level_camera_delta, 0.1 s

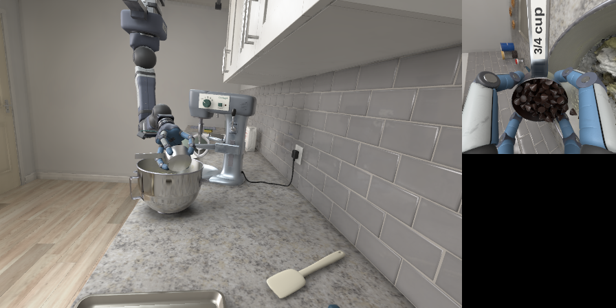R -150 194 716, 44 49 -76, 44 62 65, 71, tips 0 -43 146, 44 0 147, 0 44 147, -43 1 146. Base. Camera 396, 2 22 97, 100 -9 0

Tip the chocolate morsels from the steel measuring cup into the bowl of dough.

R498497503486500492485t500516495i477500493m500476494r523499494 B500500500
